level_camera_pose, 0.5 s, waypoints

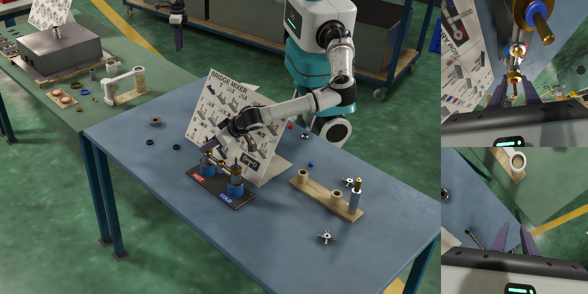R -192 969 2028, 0 100 0, 11 0 99, 32. L -50 1035 1363, -57 72 40, -57 0 -82, 40. Base. Camera 1168, 0 61 79, 100 0 0
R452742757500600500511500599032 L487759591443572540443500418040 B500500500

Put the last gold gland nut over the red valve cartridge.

L487759591468572562411500455028
